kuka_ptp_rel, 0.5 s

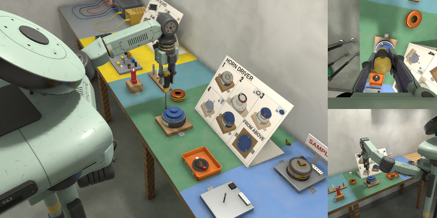R joints -71 113 78 85 68 103 -103, 705 220 232, 0 1 -100, 100 -9 0, 31. Torso joints 617. Base. Camera -5 -594 924, 51 60 -62, 76 -65 0

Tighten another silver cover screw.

PTP_REL {A1 1.46, A2 -4.60, A3 -4.92, A4 0.19, A5 4.58, A6 4.72, A7 61.95}
GRIP(0.3)
